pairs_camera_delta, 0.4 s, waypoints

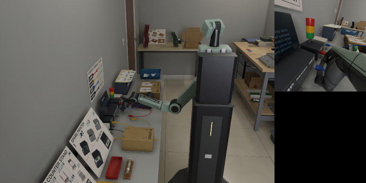R -139 164 2194, -45 80 40, 1 -45 89, 3, tips 23 39 129, 25 69 131, 8 55 75, -14 52 66. Base. Camera 1059, -3 -91 -40

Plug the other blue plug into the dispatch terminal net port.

position x=-3 y=+0 z=+3 grip=-3 thumb thumb_x=+1 thumb_y=+9 thumb_z=-4 index index_x=+2 index_y=-10 index_z=-6 middle middle_x=+0 middle_y=+0 middle_z=+0 ring ring_x=+0 ring_y=+0 ring_z=+0 | base forward=+0 left=+0 turn_left=+0.0
